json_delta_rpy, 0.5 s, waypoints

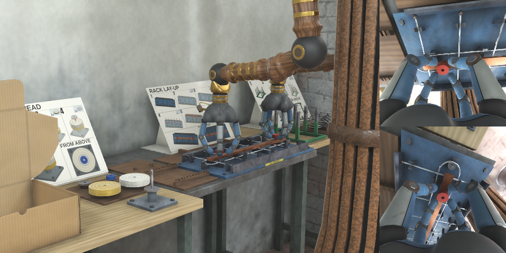R 523 -71 870, 0 0 -100, -99 15 0, 44, tips 0 -32 179, 31 0 178, 0 31 178, -31 0 178. L 402 291 871, 0 0 -100, 85 -53 0, 44, tips 0 32 179, 32 0 178, 0 -32 179, -32 0 179. Base. Camera -1326 1398 1353, 85 -48 -19, -49 -87 0

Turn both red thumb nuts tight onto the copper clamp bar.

{"right": {"position": {"x": -0.2, "y": 0.2, "z": 0.3}, "rotation": {"roll": -0.1, "pitch": -0.2, "yaw": -1.5}, "grip": 0.16, "thumb": {"thumb_x": 0.0, "thumb_y": 9.1, "thumb_z": -0.6}, "index": {"index_x": -7.5, "index_y": 0.0, "index_z": 0.0}, "middle": {"middle_x": 0.0, "middle_y": -7.5, "middle_z": 0.0}, "ring": {"ring_x": 7.5, "ring_y": 0.0, "ring_z": 0.0}}, "left": {"position": {"x": 0.6, "y": 0.4, "z": -0.1}, "rotation": {"roll": 0.0, "pitch": 0.0, "yaw": 0.3}, "grip": 0.16, "thumb": {"thumb_x": 0.0, "thumb_y": -9.1, "thumb_z": 0.0}, "index": {"index_x": -8.0, "index_y": 0.0, "index_z": 1.0}, "middle": {"middle_x": 0.0, "middle_y": 8.5, "middle_z": 0.0}, "ring": {"ring_x": 8.5, "ring_y": 0.0, "ring_z": 0.0}}, "base": {"forward": -0.1, "left": 0.1, "turn_left": 0.0}}
